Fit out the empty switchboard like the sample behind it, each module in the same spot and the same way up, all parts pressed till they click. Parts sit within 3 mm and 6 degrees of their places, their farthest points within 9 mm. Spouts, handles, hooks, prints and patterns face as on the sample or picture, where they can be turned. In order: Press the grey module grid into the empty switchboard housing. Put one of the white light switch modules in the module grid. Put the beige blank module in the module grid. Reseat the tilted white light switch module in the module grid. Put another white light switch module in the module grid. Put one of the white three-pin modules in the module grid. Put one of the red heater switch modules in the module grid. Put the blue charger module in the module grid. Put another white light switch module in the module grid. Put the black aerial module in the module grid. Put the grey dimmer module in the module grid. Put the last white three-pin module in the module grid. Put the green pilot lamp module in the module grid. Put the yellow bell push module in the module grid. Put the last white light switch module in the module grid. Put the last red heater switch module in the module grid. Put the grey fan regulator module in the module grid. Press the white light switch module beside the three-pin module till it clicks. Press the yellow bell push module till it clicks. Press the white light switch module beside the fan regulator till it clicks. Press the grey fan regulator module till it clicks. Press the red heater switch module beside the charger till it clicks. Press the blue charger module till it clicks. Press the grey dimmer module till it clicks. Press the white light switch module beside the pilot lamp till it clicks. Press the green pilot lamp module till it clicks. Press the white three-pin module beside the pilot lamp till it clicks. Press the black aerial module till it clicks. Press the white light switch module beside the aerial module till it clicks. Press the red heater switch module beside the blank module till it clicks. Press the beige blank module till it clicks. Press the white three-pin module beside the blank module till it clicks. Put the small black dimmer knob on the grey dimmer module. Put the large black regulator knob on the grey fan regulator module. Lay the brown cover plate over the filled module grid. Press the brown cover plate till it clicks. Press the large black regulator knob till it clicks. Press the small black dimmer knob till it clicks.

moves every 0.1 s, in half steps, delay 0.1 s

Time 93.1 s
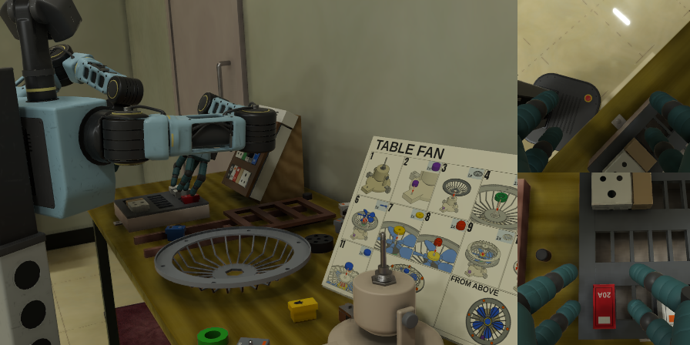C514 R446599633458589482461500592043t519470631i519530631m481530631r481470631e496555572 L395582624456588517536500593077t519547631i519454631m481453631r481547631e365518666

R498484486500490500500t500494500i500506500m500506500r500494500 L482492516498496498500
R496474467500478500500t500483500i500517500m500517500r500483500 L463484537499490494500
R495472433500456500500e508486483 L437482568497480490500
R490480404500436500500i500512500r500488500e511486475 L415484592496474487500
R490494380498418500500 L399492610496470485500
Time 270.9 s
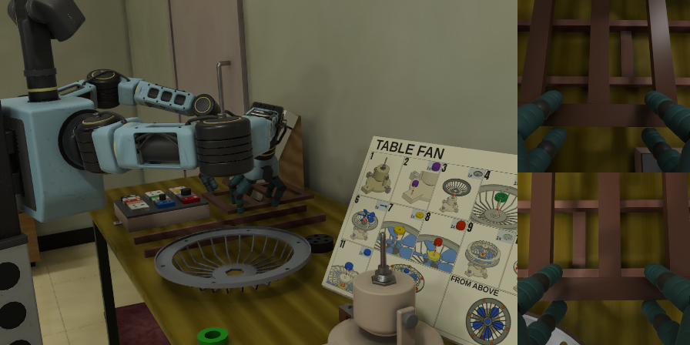C514 R489598588484591538592500540069t519457631i519543631m481543631r481457631e483547492 L472597629523583450409500459069t519542631i519457631m481457631r481543631e387535677

R396482523502500502500e505488511 L402482511r500499501e418480538
R397484529e513484522 L403484518e415484533
R399486533 L404486524e414488529
R400488539 L406488528
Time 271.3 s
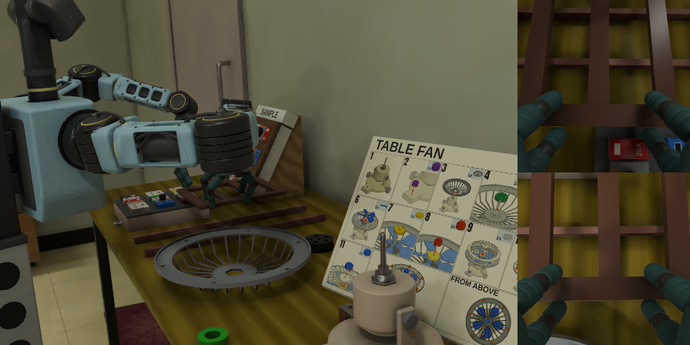C514 R473595592484591538592500540069t519457631i519543631m481543632r481457631e485545494 L456595632522583449409500460069t519542631i519457631m481457631r481543631e372532683

R402490544 L407490532
R403490548 L409492536
R404490552m500501500 L410492541
R406492554 L412494543
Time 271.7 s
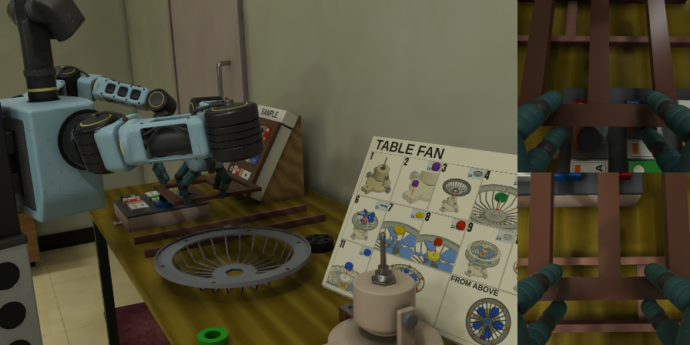C514 R458594599484591538592500540069t519457631i519543631m481543632r481457631e489542505 L441593639522583449408500460069t519542631i519457631m481457631r481543631e356533687

R408494557e523472600 L413494545e405518502
R408496557m500500499r500499501 L415496545m500499501
R410496559 L415496547
R410498559m500500499 L415500547
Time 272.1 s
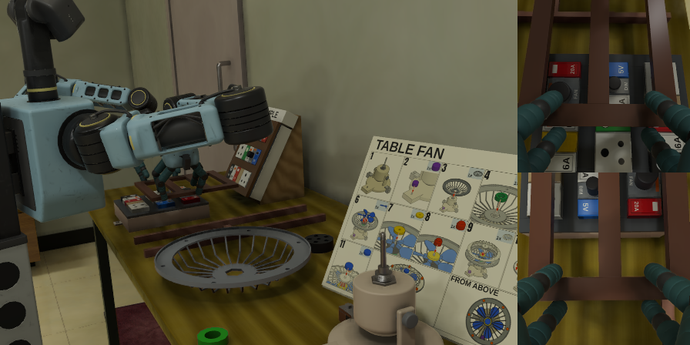C514 R444593607484591537592500540069t519457631i519543631m481543631r481457631e492538522 L426593648523583449408500460069t519542631i519457631m481457631r481543631e339537687

R412502559 L417504548m500499500
R418510556 L422514544
R427522551r500498500e485492601 L432524540
R449534536 L452536524
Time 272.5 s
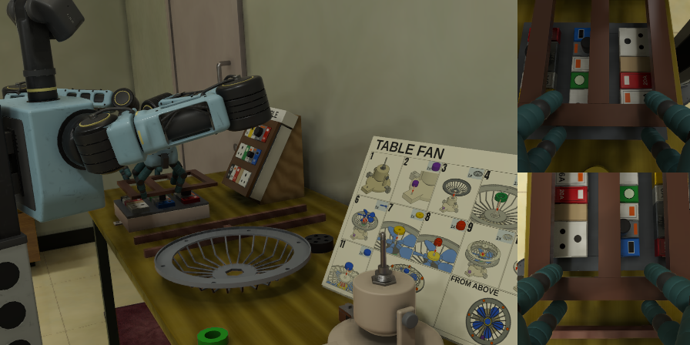C514 R431595616483591537592501540069t519457631i519543631m481543630r481457632e491535540 L413594657523583449408501460069t519542631i519457631m481457631r481543631e324544684

R471542520 L477542509
R489532509m500500501 L492534497500500500500r500498500
hold
hold
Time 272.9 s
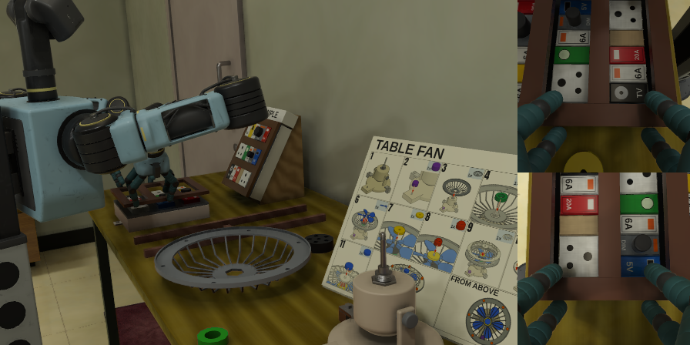C514 R428601618483591537592501540069t519457631i519543631m481543631r481457631e491537545 L410600659522583449408500460069t519542631i519457631m481457631r481543631e322546683

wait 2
Rr500498500
Rr500498500
R500502500r500498499 L504502488
R500504500 L504504486
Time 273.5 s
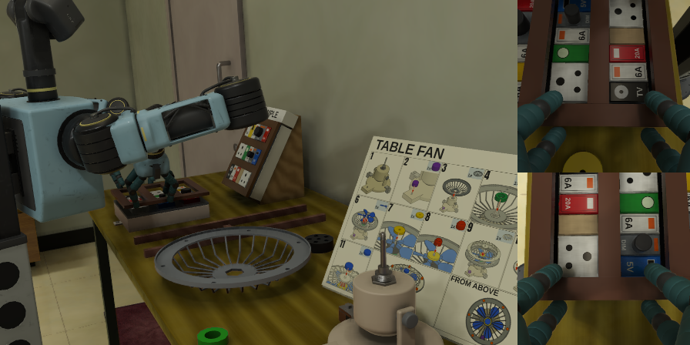C514 R427601618483591538592500540069t519457631i519543631m481543631r481457631e491537545 L410600659522583449408500460069t519542631i519457631m481457631r481543631e322546683

R500508500 L504508486
R498510500 L504510488
R498512502 L501512490
R498514502 L501514490r500499500
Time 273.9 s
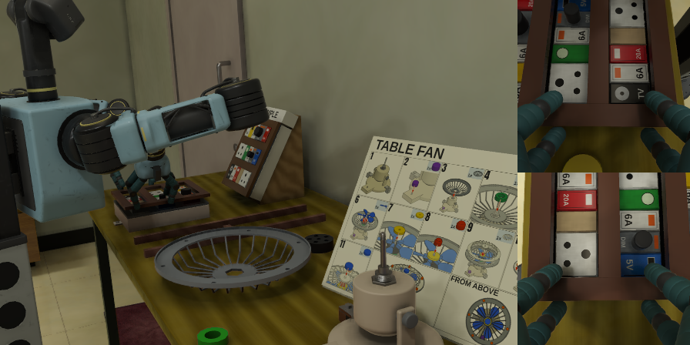C514 R428602618484591538592500540069t519457631i519543631m481543631r481457631e491538545 L410602658522583450408500460069t519542631i519457631m481457631r481543631e322546683

R497514504 L501514492
R497514504 L501514492m500500499
R497512504 L501512492
R498510502 L501510490
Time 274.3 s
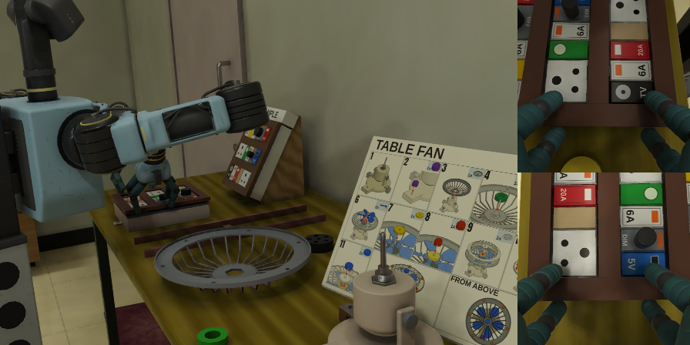C514 R428605618483591538592500540069t519457631i519543631m481543631r481457631e491539545 L410604659522583449408500460069t519542631i519457631m481457631r481543631e322547683

R498506502 L501508490
Rr500498501
Lm500500501
hold
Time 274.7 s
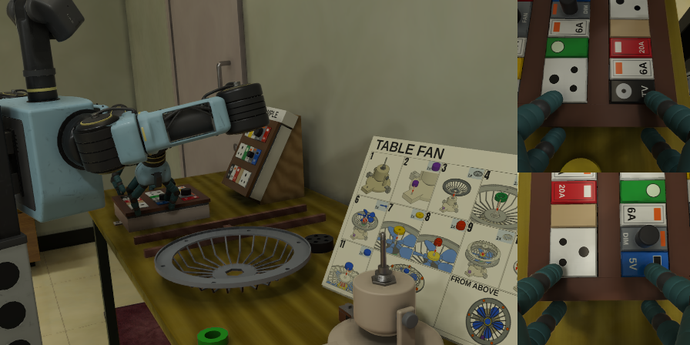C514 R428606618483591538592500540069t519457631i519543631m481543631r481457631e491540545 L410605658522583450408500460069t519542631i519457631m481457630r481543631e322547683

hold
R498500498m500501500 L498500502m500501501
R501494494 L495496509
R501478490 L494478511m500501501r500499501
R505462495r500500499 L499460506
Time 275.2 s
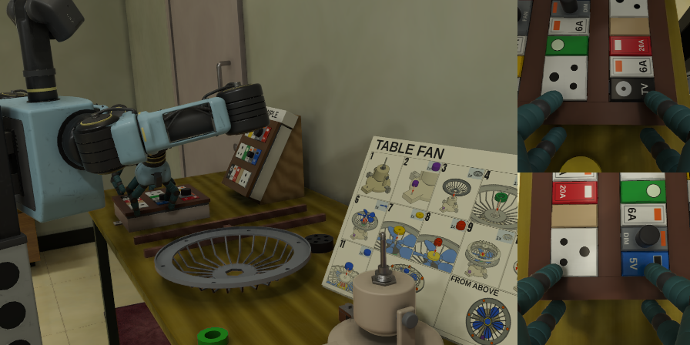C514 R428605618483591538592500540069t519457631i519543631m481543631r481456632e491539544 L410605660522583449408500460069t519542631i519457631m481457631r481542631e322547683

R516460518m500499500r500501500 L525458495r500501500
R529470544e494486511 L552470487
R535488553r500501500 L566488486
R536504547 L562504490
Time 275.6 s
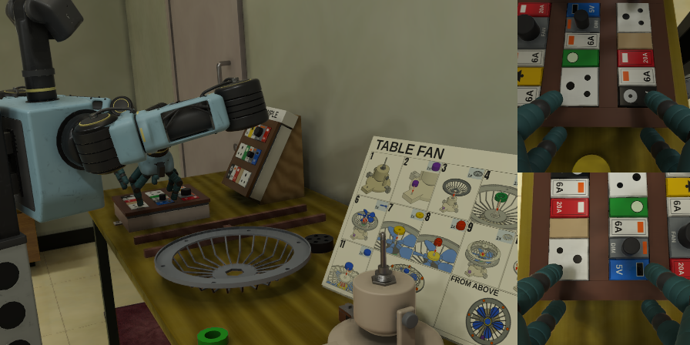C514 R432600623483591538592500540069t519457631i519543631m481543631r481456631e491537545 L416599659522583449408500460069t519542631i519457631m481457632r481543631e328544685

R525516527 L539516493
R513522512 L519522494m500500499
R502524502 L504524497
R500524498 L500524498e510496501
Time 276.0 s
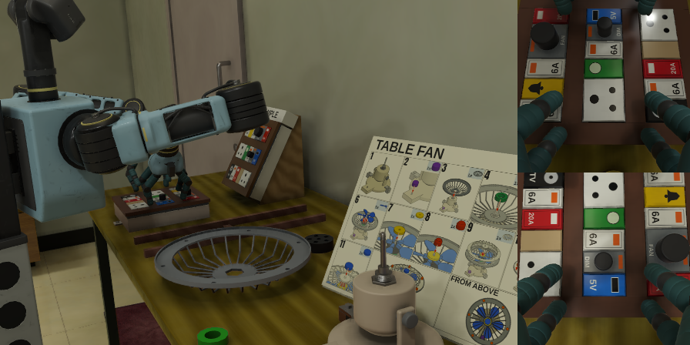C514 R435603627483591538591500540069t519457631i519543631m481543631r481457631e491539546 L421602658522583449408500460069t519542631i519457631m481458631r481543631e333543687

R498518498 L498518498e506496501
hold
Lm500500501
hold
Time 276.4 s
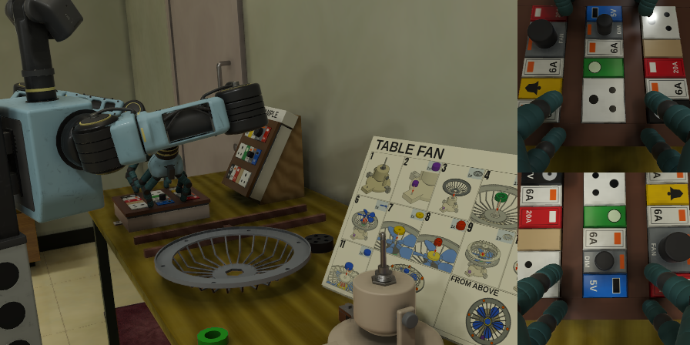C514 R434603627483591539592500540069t519457631i519543631m481544631r481458631e491540547 L421603658522583449408500460069t519542631i519457631m481457631r481543630e334542687

hold
R500498500t500496500i500505500m500503501r500494501 L500500500t500488500i500512500m500513501r500487501
R502482498r500493501 L500482500
R508460489i500504500m500504501r500492501 L503462496t500488500i500512500m500512500
R514440474500502500500m500503500r500496500 L509444489500500500500t500488500i500512500m500512500r500488500
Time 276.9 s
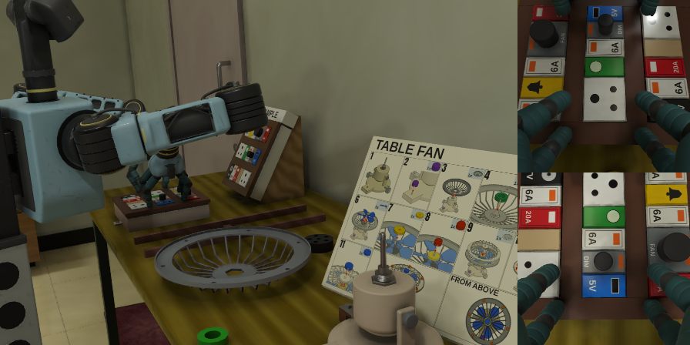C514 R435601627483591538592501540077t519454631i519546631m481547632r481452632e491539546 L421601659522583449408500460048t519531631i519467631m481467632r481533631e333542686

R532430438498502498500m500501500r500500499e508466424 L535436466506500503500t500488500i500512500m500512500r500488500
R553430406494500497500 L566438446511500506500t500488500i500513500m500512500r500487500
R570432382492500497500r500502500 L594450432517500506500t500494500i500511500m500513500r500488500
R580436369490500497500r500501500 L605466423519500507500t500495500i500506500m500506500r500494500e636436492
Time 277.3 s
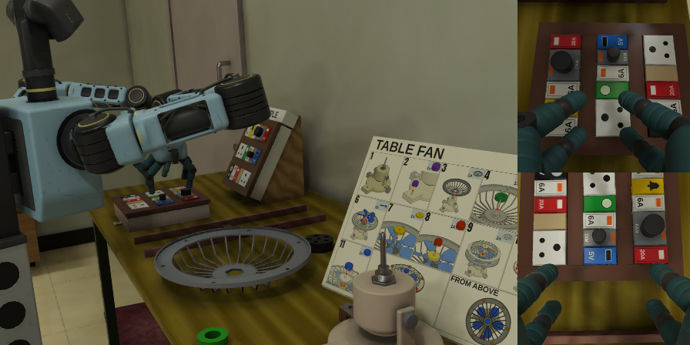C514 R442590614484592537592500540077t519453631i519547631m481548632r481452631e492535529 L430591652520586453408500460021t519518631i519481631m481480631r481519631e344535687

R580438365490500497500 L600484426517500506500i500504500m500506500r500495500e631444483
R578440363488500496500 L585500434515500506500t500493498i500510497m500509497r500491497
R579442361488498496500 L561516453t500499499i500502499m500502499r500498499
R579444361488498496500 L538528471506500501500t499500500
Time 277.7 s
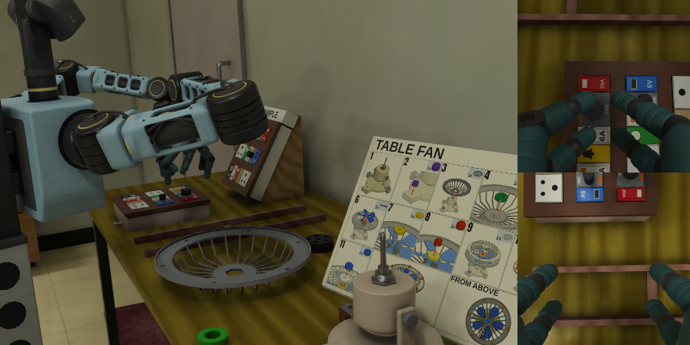C514 R456580592486594533592500539077t519453631i519547631m481548632r481453631e487537502 L445590641516591462408499460008t519513630i519488630m481488630r481512630e364527684

R580446363489500494500 L518524486t500502501i500497501m500498501r500503501
R578450365489500494500 L505514495t500501501
R573456374488500496500
R565464386488500496500
